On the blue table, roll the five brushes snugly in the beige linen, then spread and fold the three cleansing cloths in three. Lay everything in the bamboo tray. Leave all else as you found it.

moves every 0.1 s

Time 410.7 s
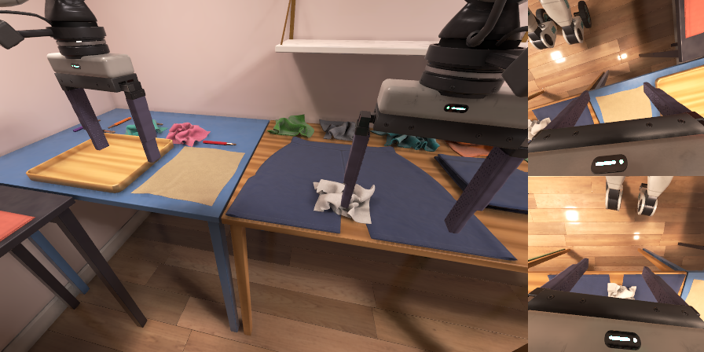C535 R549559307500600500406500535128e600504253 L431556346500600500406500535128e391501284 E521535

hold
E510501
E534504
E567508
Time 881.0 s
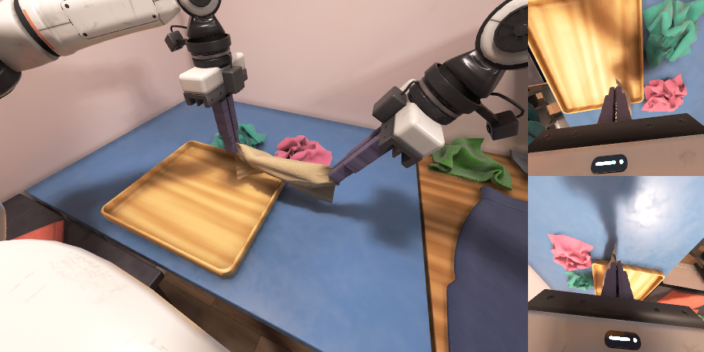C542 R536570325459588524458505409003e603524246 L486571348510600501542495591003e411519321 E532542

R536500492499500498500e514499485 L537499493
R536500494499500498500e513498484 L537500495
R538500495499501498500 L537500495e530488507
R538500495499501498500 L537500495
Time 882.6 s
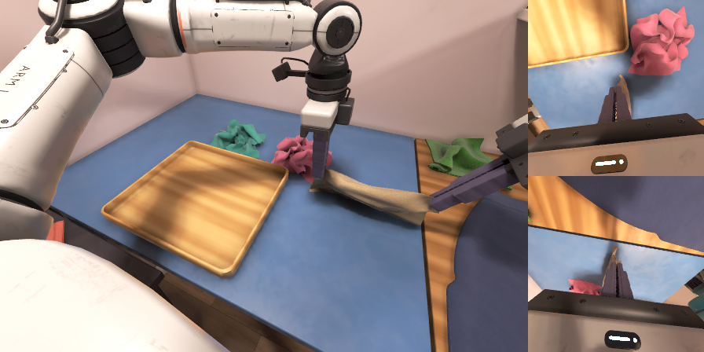C542 R580581316465591521458505409003e618532229 L531582339510600501542495591003e449514329 E532542

R493514485e506501488 L492514486
R493514485499500501500 L493514486
R494514486 L494513486499500501500
R494513487 L494513487
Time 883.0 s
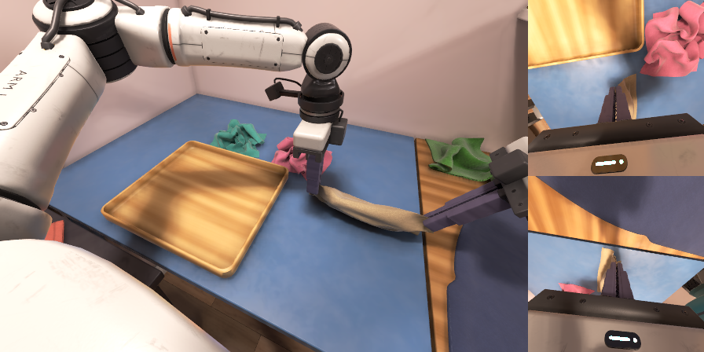C542 R577587309464591521458504409003e621533223 L528588332509600500542496591003e446516330 E532542

R495512489499500500500 L495512489499500500500
R496510490498500500500 L495511490498500500500e497500500
R495509491498500501500 L495510490e498500500
R495510491 L496508491499500501500
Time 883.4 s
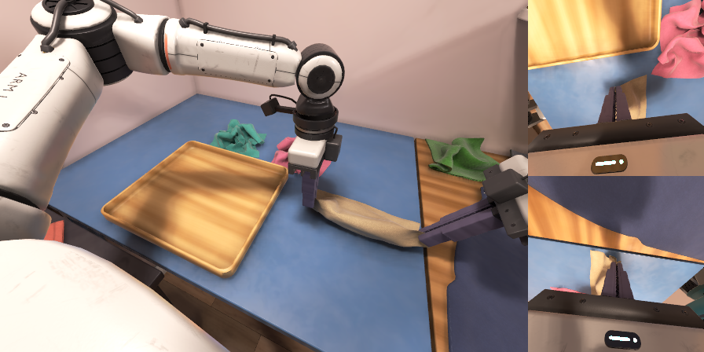C542 R575592305464591519458502409003e622535221 L525593328509600498542498591003e445517330 E532542

R497509491499500501500 L496508492499500501500
R497508492 L496508493
R497506495499499500500 L497507494499500500500
R498504496 L498504496
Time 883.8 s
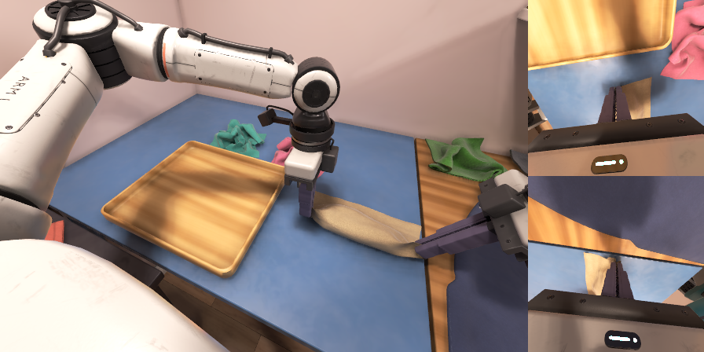C542 R573596302463591518458501409003e623537219 L524597325508600497542499591003e444518330 E532542

L499502498
hold
hold
R500501500 L500501500
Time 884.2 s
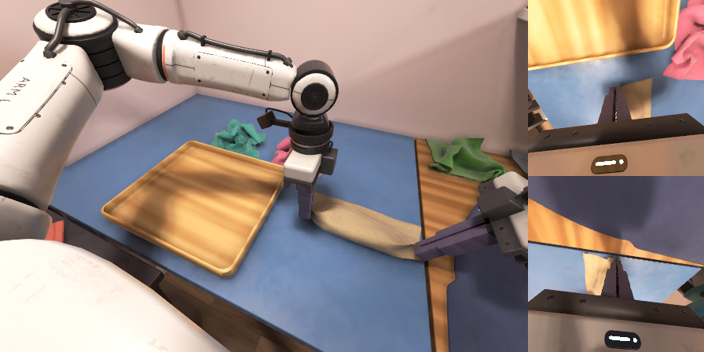C542 R573596301463591517458500409003e623537218 L524597324508600496542500591003e444519330 E532542

R500502500 L500502500
R500504500 L500504500
R500505500 L500505500
R500504500 L500504500
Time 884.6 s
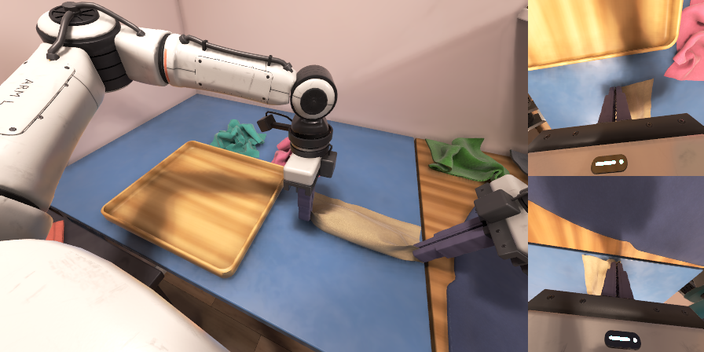C542 R573598301463591517458500409003e623538219 L524599324508600496542500591003e444519331 E532542

R500503500 L500502500
L500501500
hold
hold
R500501500500500500526 L500500500500500500525
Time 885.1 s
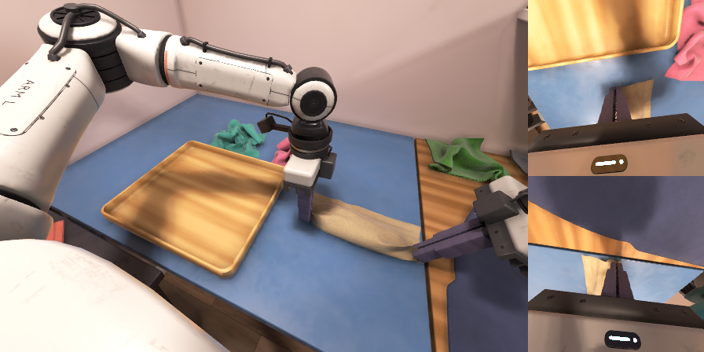C542 R573598301463591517458500409003e623538218 L524599324508600497542500591003e444520331 E532542

hold
hold
hold
hold
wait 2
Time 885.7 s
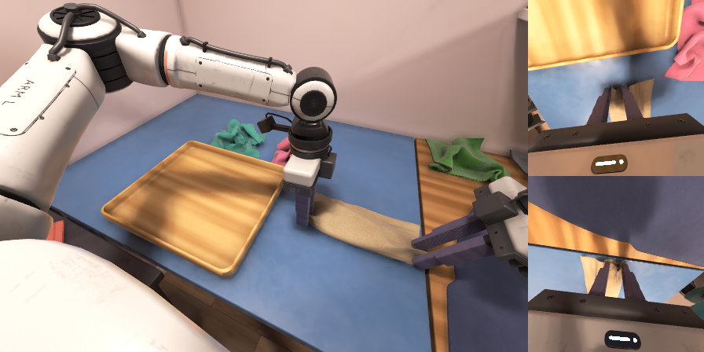C542 R573598301463591517458500409029e623538218 L524599324508600497542500591028e444520331 E532542

hold
hold
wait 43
R501498499 L499498500
R503496499499500500500 L498496501
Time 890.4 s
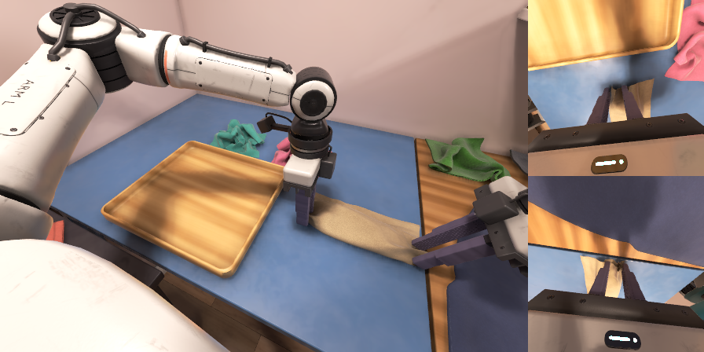C542 R573598301463591517458500409029e623538218 L523599324508600496542500591028e444520331 E532542

R505493498499500499500 L497494502
R505491498499500498500 L496492502
R506489498499500497500 L497489503500500501500
R506487501498500495500 L498486505
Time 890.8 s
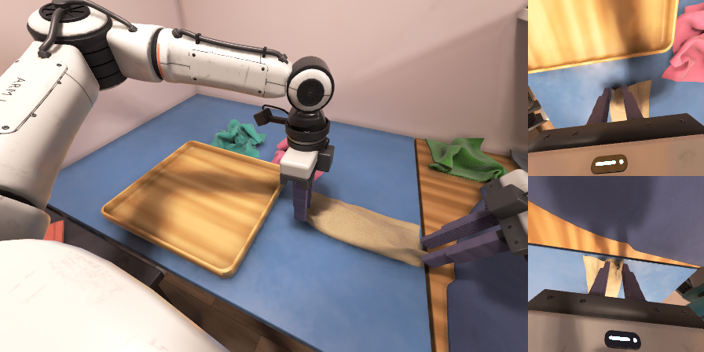C542 R576594300466593516458500409029e623536218 L522595325508600497542500591028e442518330 E532542

R506484505496501492500 L501484507500500501500
R505482509495500489500 L504482509501500502500
R504485515494500487500e482477531 L510484512501500503500e516490497
R501490521493500487500e476478538 L515489515501500503500e522492497
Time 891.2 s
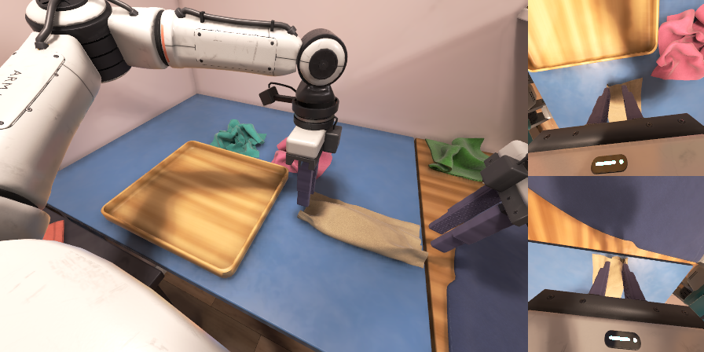C542 R578587304480598509458500409029e618528228 L524588329505600497542500591028e446515329 E532542

R497497526494500487500 L518496517502500503500
R495502528495500488500 L520501517502500503500
R496504524497500491500 L517502514502500502500
R497504517498500494500 L512502509501500501500
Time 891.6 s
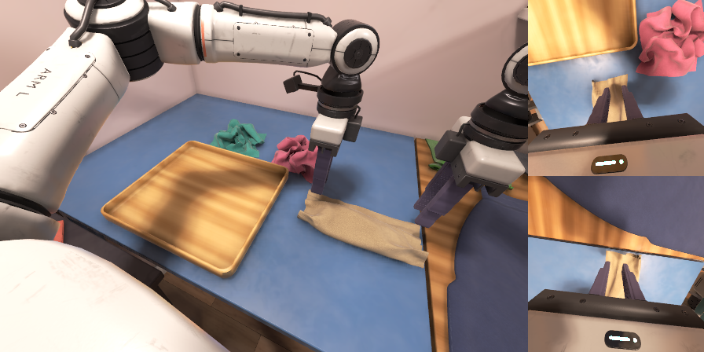C542 R576587315497600501458500409029e605523244 L532587336500600499542501591028e457515328 E532542

R498502509 L507501504
R499501503500500499500
L500501500501500500500
hold
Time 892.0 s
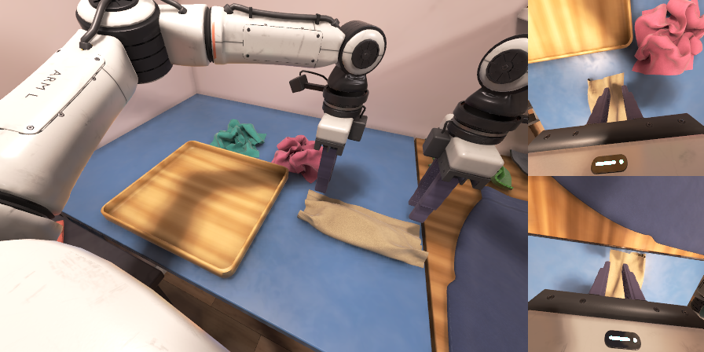C542 R576587318500600500458500409029e602523247 L534588337500600500542500591028e459515328 E532542

R500501500
R501503500 L500502501
R502506500500500500496 L499506502500500500496
R502510500 L498510503
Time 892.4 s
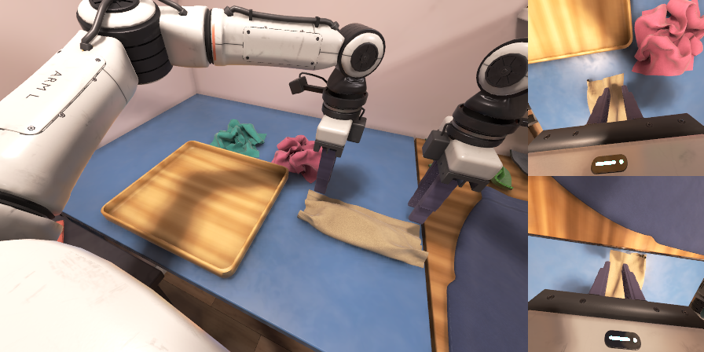C542 R576589318500600500458500409029e602524247 L533589338500600500542500591028e459516329 E532542

R502513500500500500493 L498513504500500500494
R503514500 L499515504
R502515500 L499514503e500504501
R501513500 L499513502e500503501
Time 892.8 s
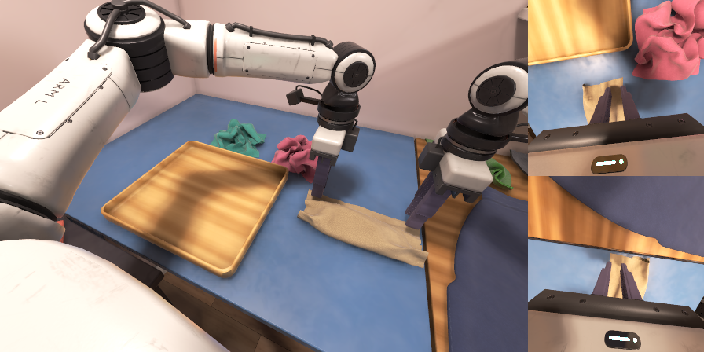C542 R577595318500600500458500409022e603527247 L533595339500600500542500591022e459519329 E532542

R501511500 L500512501e500504501
R500510501 L500511500
R500510501 L500509500
R500507500 L500507500
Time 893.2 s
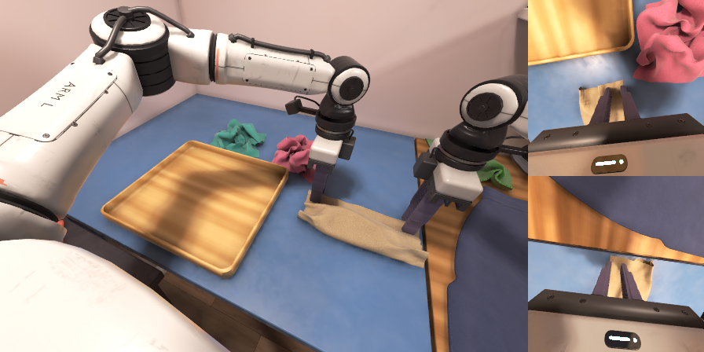C542 R577600318500600500458500409022e603530247 L533600339500600500542500591022e459520330 E532542

R500504499 L500505500
R500502500
hold
R500501500
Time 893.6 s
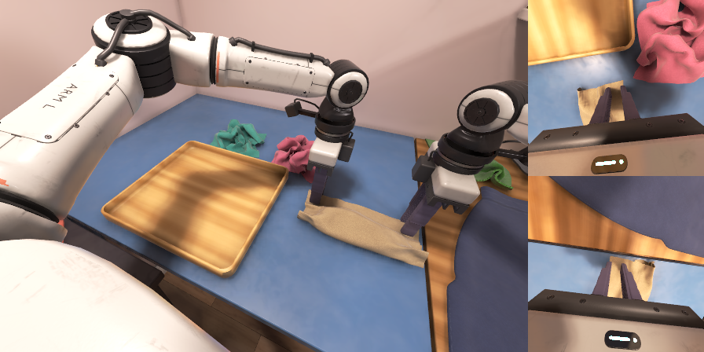C542 R577601318500600500458500409022e604530248 L533600340500600500542500591022e459521330 E532542

hold
R500501500500500500495 L500502500500500500495
hold
hold
R500501500500500500495
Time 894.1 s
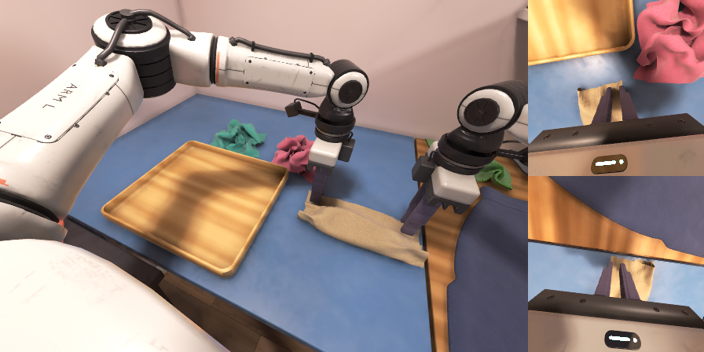C542 R577601318500600500458500409012e604530247 L533600340500600500542500591018e459521330 E532542

L500502500499500500495
R500501500500500500497
L500502500500500500496
R500501500500500500497
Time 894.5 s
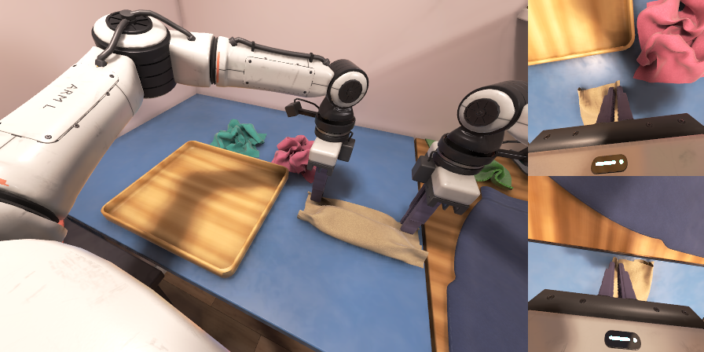C542 R577601318500600500458500409002e604530247 L533600339500600500542500591007e459521330 E532542

L499502500500500500497
R500501501500500500497
hold
hold
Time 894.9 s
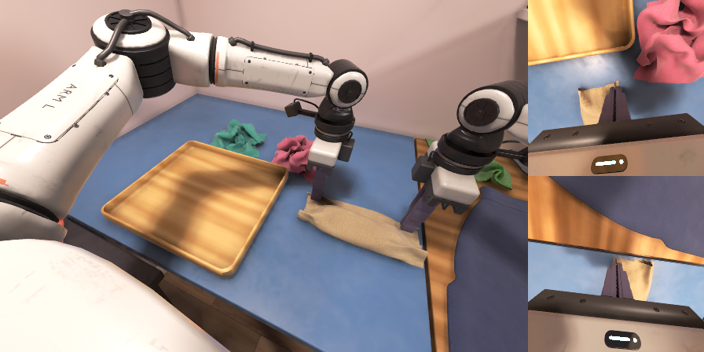C542 R577601318500600500458500409002e604530247 L533600339500600500542500591002e459521330 E532542

R500501500500500500505 L500502500500500500497
hold
hold
L500502500500500501505
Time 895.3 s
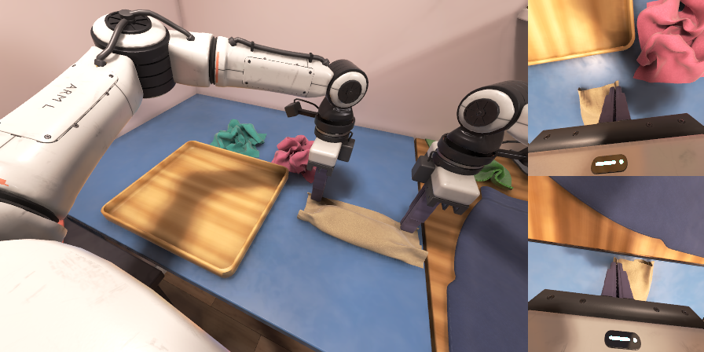C542 R577601318500600500458500409002e604530247 L533600339500600500542500591002e459521330 E532542

hold
hold
hold
hold
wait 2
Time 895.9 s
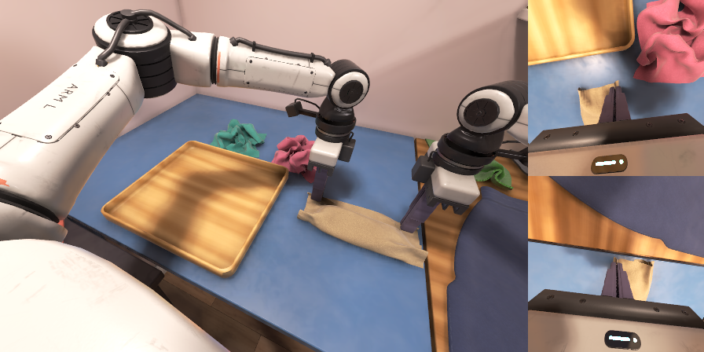C542 R577601318500600500458500409002e604530247 L533600339500600500542500591002e460521330 E532542

R500497500 L499498500
R500492500 L499493499500500499500
R500485501501500499500e500489497 L500486499501500499500
R500480500502500499500e501486496 L500481498502500499500
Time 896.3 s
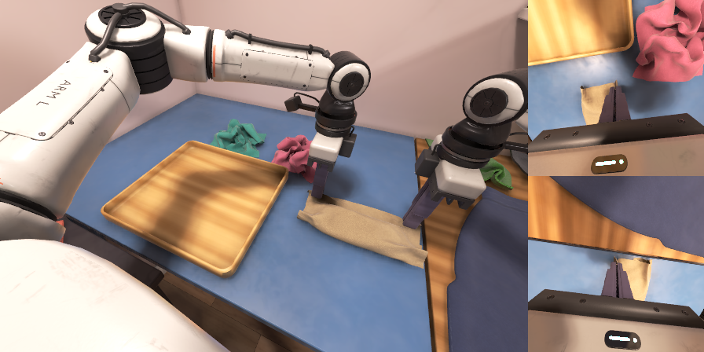C542 R577596318501600502458502409002e604528247 L533596339501600501542498591002e458520330 E532542

R500478500503500499500e502487495 L500477498503500499500
R500476500504500498500 L500476499504500498500
R499475499504500498500 L499476499504500498500
R499475499505500498500 L499476499504500498500
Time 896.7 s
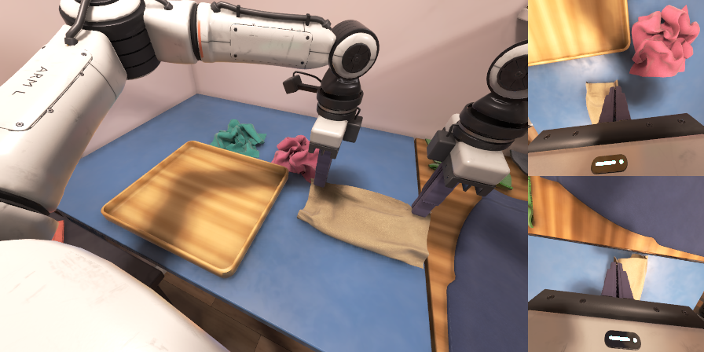C542 R577585318503600508458508410002e605522244 L532586338504600507542492590002e455514329 E532542

R500477500505500498500 L500476499505500498500e495485495
R501479501504500498500 L501478501505500498500e495484494
R501480503504500498500 L501481503505500498500
R502482504504500498500 L502482504504500498500
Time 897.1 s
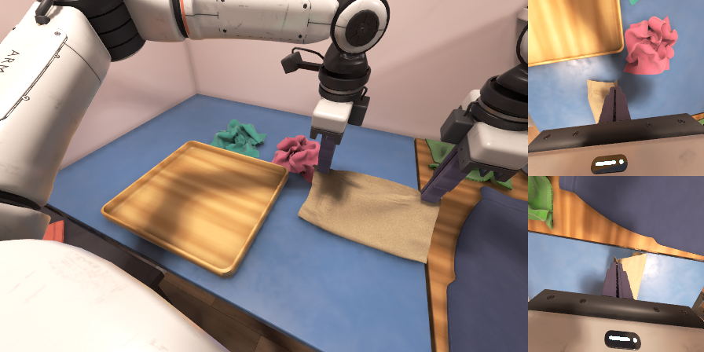C542 R577576318507599515459516410002e606518241 L533576339507599515541483589002e453508326 E532542

R503483505504500498500 L502483505504500498500
R503484505504500498500 L502484506504500498500
R502485506505500498500 L503484506504500498500
R502485506505500498500e499490496 L503484506504500499500
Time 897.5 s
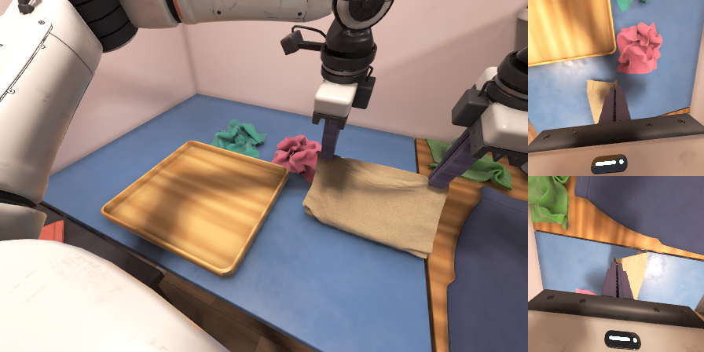C542 R578569321510597522459524412002e606515240 L534569342510597521541477588002e452505325 E532542

R503485506504500498500 L503485506504500499500
R503485506504500498500 L503486506504500498500
R503486506504500498500 L503486506504500498500
R503486506504500498500 L503486506504500498500
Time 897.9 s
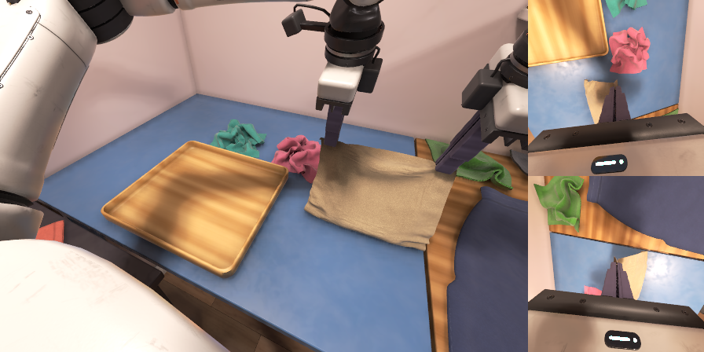C542 R580562323512595527460530413002e605511239 L535562344512596527540471587002e452503324 E532542

R503486507504500498500 L503486506504500498500
R502486507504500498500 L503487506504500498500
R502487506504500498500 L503487507504500498500
R503487506504500498500 L503486506504500498500e499492495
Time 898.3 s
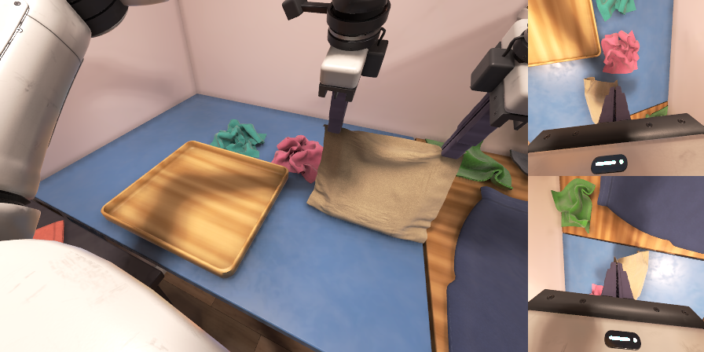C542 R581556326515593533461536415002e604509239 L536556347515593532539464585002e452501323 E532542

R503487506503500499500 L503487505504500498500
R503488505503500499500 L503489505503500499500
R502491504503500499500 L502491505502500499500
R501494503502500499500 L501494503502500499500
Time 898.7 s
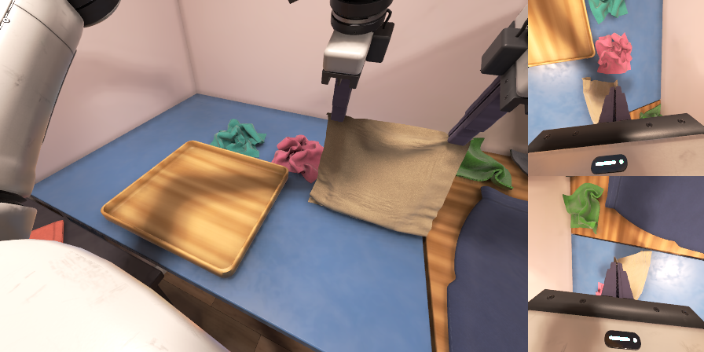C542 R582551328517591537462540417002e603507238 L537552349517592536538460583002e452498321 E532542

L500497501
hold
hold
hold
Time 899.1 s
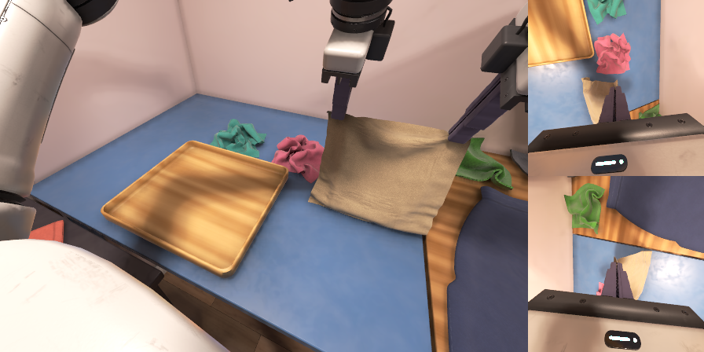C542 R582551329517591537462541417002e603507238 L537551349517591537538459583002e451498321 E532542

hold
hold
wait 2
R501498502 L501499502501500500500
R503497505501500499500 L503497505502500499500
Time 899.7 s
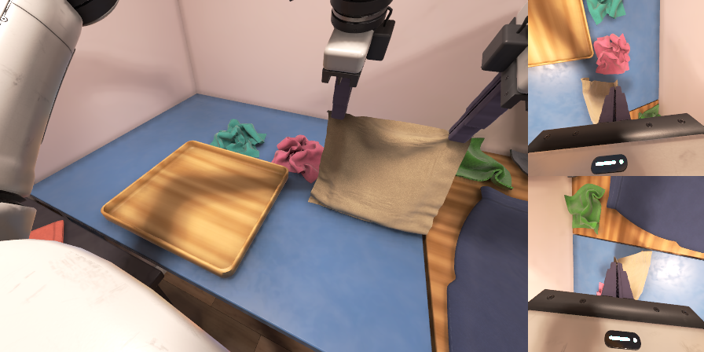C542 R582551329517591537462541417002e603507238 L538551350517591538538459583002e451498321 E532542

R504495508503500499500 L504495508502500499500
R505493510504500498500e498495499 L504493510503500498500
R505491511504500498500 L505492511504500498500
R505490512505500498500 L505491512505500498500
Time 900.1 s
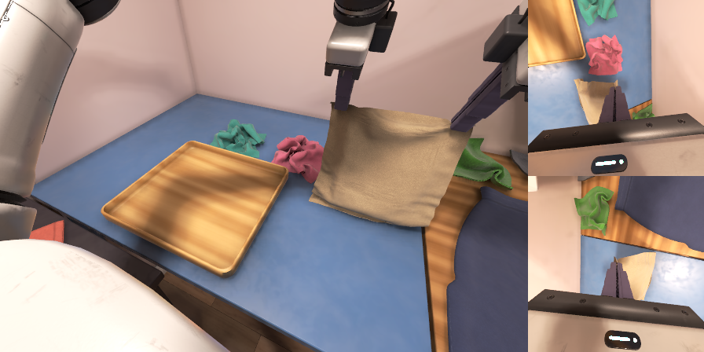C542 R584548334519589542463546420002e602506239 L540548354520589542537454580002e452498321 E532542

R506491513505500498500 L506491513505500498500
R506491513504500498500 L506491513504500498500
R505491512504500498500 L506490512504500498500
R505491510504500498500 L505490510504500498500
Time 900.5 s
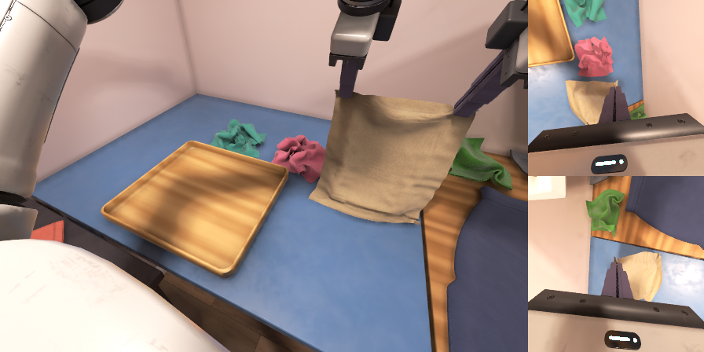C542 R587544339522585547464552423002e601505240 L542544360522585548536448577002e454498321 E532542

R504489508504500498500 L504489508504500498500
R502488506504500498500 L503488506504500498500
R501487504504500498500 L502487504504500498500
R501487502503500499500 L501487502503500499500e499493495
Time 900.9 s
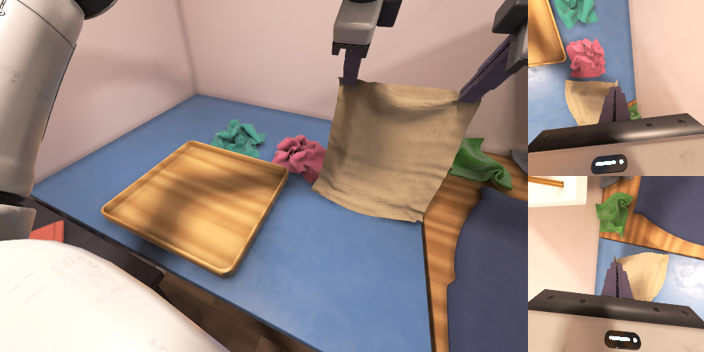C542 R588538341524582552466558426002e600504240 L543538362524582552534442574002e454497320 E532542

R501486501503500499500 L501487501502500499500
R501486501503500499500 L501486501502500499500
R501487501502500499500 L500486501503500499500
R500488499502500499500 L499487499503500499500
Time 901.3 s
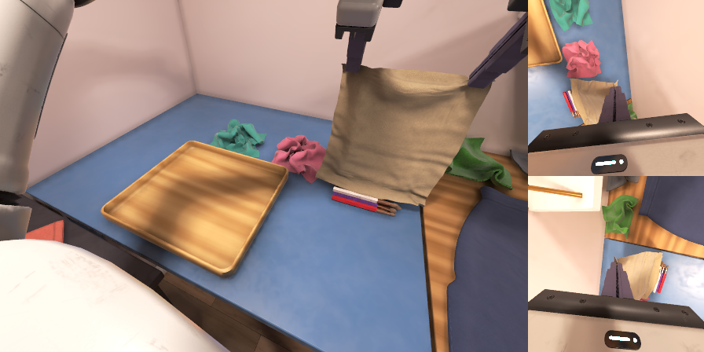C542 R588532342525580555467561428002e599502239 L544532362525579555534439572002e453494318 E532542

R498488497 L498489497
R498489495 L498489495
R497489494e498492495 L497489494
R497490493 L497489493
